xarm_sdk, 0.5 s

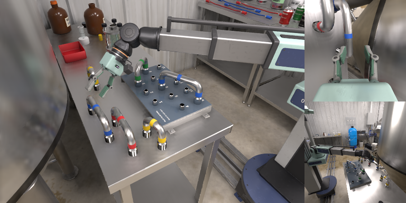R 810 -442 133, 74 20 -64, 64 5 76, 52. Base. Camera 909 164 556, -36 -68 -64, -87 48 -2
arm.set_servo_cartesian([810.0, -442.5, 132.5, 129.9, -5.2, 100.4])
arm.set_gripper_position(457)
base.move(0.0, 0.0, 0.0)

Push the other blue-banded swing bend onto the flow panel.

arm.set_servo_cartesian([833.1, -440.8, 83.4, 129.9, -5.2, 99.8])
base.move(0.0, 0.2, 0.0)
